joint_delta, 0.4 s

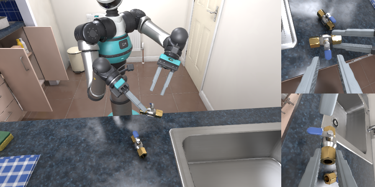R joints 17 15 21 131 31 -97 113, 460 -272 84, 81 12 -57, 56 -45 69, 26. L joints 69 0 -48 76 -108 82 9, 462 -187 126, 8 -67 -74, -81 -47 35, 34. Torso joints 222. Camera 774 -629 523, -53 59 -61, 75 66 -2

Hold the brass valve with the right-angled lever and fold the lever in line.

R498499503501502504499474 L493493493492494489497500
